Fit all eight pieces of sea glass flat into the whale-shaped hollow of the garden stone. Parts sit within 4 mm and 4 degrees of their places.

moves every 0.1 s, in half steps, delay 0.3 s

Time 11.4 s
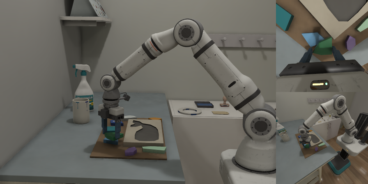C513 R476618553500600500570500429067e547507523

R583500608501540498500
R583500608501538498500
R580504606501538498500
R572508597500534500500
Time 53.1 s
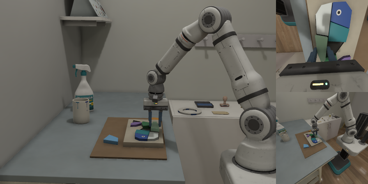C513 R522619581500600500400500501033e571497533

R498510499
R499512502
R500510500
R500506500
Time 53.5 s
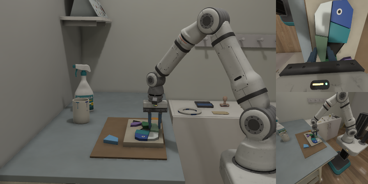C513 R521622581500600500400500501033e569498534

R500504500
hold
hold
R500500500500500500505
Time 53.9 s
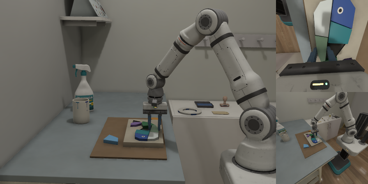C513 R521624581500600500400500501033e568499535

hold
hold
hold
R501496498
R501488498
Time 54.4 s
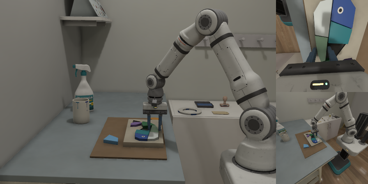C513 R521624581500600500400500501038e568499535

R500480500
R499472502
R490470496500496500529
R472474488500488500500
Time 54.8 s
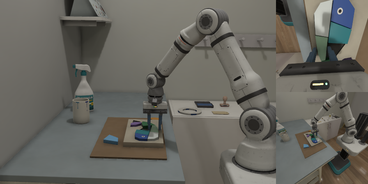C513 R521621581500600500400500501038e570498534

R445482478500476500500
R419492468500462500500
R401498459500452500500
R392502454500450500500
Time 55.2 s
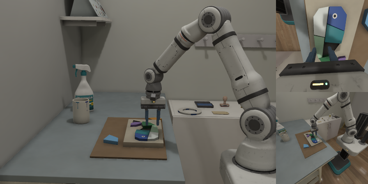C513 R515616579500600500400500492048e569497532

R389502455500450500500
R388506456499448502500
R394514458497450501500
R407524461500456500500
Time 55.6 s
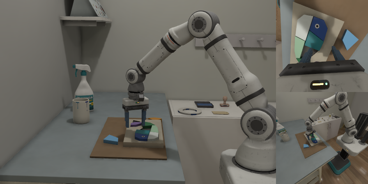C513 R492616570501600501410501457067e557503529

R428526472500468500500
R457518482499480502500
R481510493499490502500
hold
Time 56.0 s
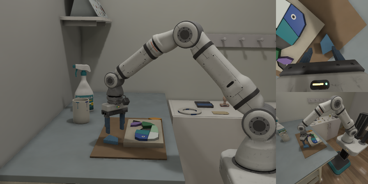C513 R472621562501600500428501430067e543512528

hold
hold
hold
hold
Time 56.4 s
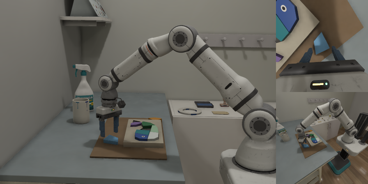C513 R470622561501600500431500427067e542514528

R498506499
R498514499
R498520499
R500522500502500501500
R503516499
R501508498
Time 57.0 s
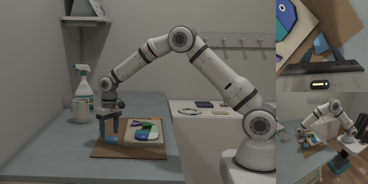C513 R470624561500600500431500427067e541515528

R500504500
hold
hold
R500498500500500500487
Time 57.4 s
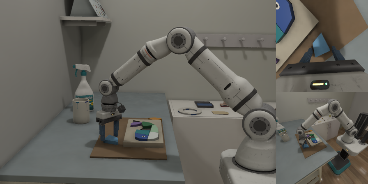C513 R470627560500600501431500427067e540516528

hold
hold
hold
hold
hold
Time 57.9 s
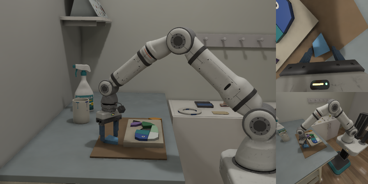C513 R470627561500600501431500427060e540516528

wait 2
R500486500
R502470501
R506454501499494502500
R515448507499484502500
R533452516498462499500
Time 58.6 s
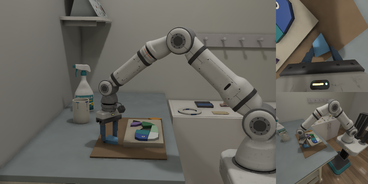C513 R469625561500600501431501427057e541515528

R550462526497440501500
R566478534497420501500
R576492538497406501500
R579500540497400501500
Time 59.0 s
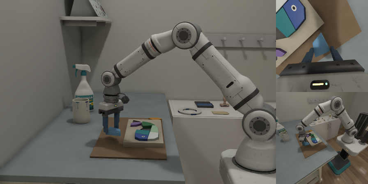C513 R474615563500600499448499415057e548508528

R578500541498400499500
R581500541497400498500
R577502539497402498500
R569508536498412496500
